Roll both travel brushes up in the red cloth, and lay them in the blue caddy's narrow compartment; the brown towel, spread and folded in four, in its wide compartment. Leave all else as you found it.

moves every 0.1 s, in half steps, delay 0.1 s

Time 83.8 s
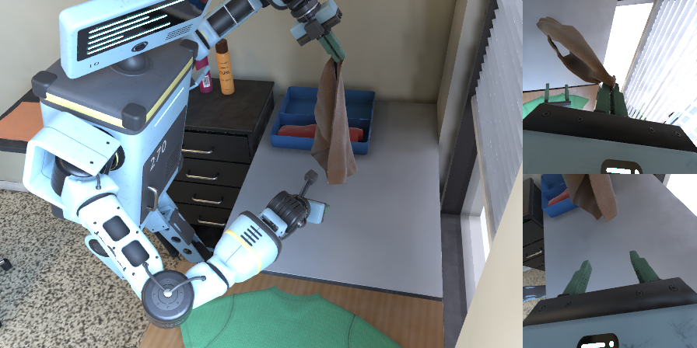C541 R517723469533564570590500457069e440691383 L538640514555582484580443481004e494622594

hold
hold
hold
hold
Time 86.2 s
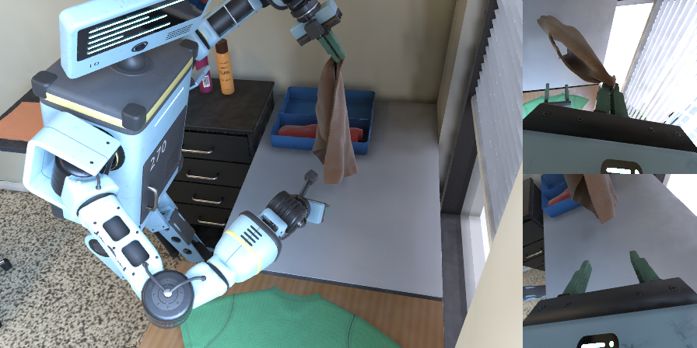C541 R517723469533564570590500457069e440691383 L538640514555582484580443481004e494622594

hold
hold
R501502509498508501500
R501504521497516502500e510494505
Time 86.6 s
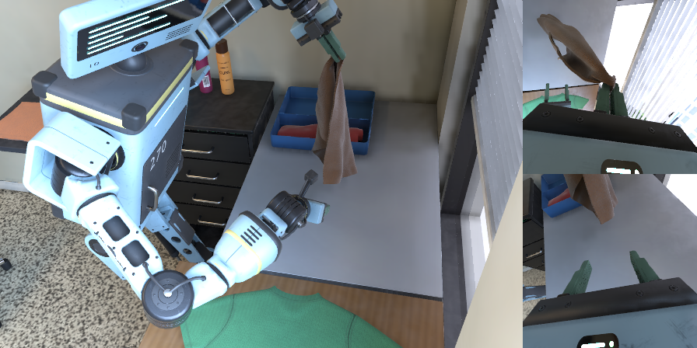C541 R517723469533564569590500456069e440691383 L538640514555582484580443481004e494622594

R502506537495526503500
R504508550495536503500
R505510559498544501500
R506510561500546500500
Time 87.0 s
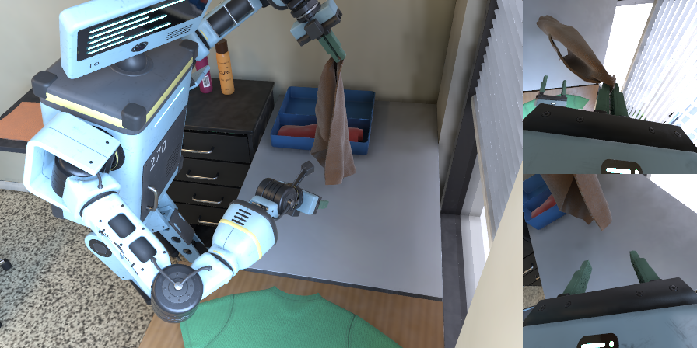C541 R518725478546567558578500438069e444692386 L538640514555582484580443481004e494622594

R509506561502546496500
R515506560504544495500
R527508552504534495500
R537508545502522496500
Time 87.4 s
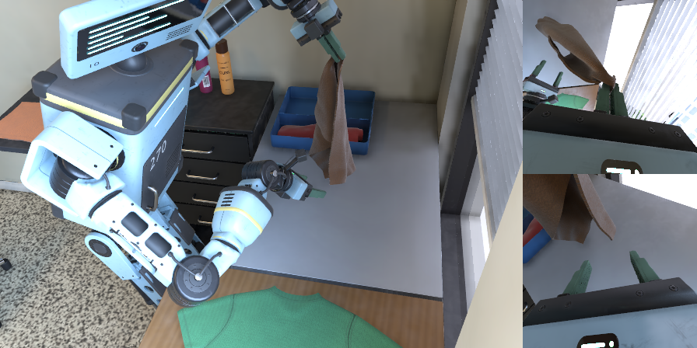C541 R520727492563565542555500416069e448703401 L538640514555582484580443481004e494622594

R543508537
R543508529502502499474
R534504519
R521502510500500500460
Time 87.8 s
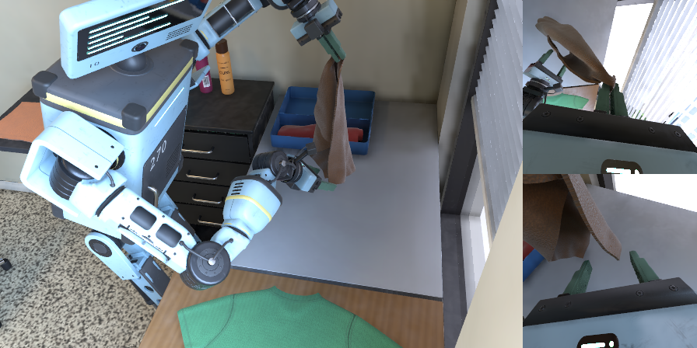C541 R529729499567564538549500413061e452706414 L538640514555582484580443481004e494622594

R509500503500500500460
R503500501500500500460
hold
hold
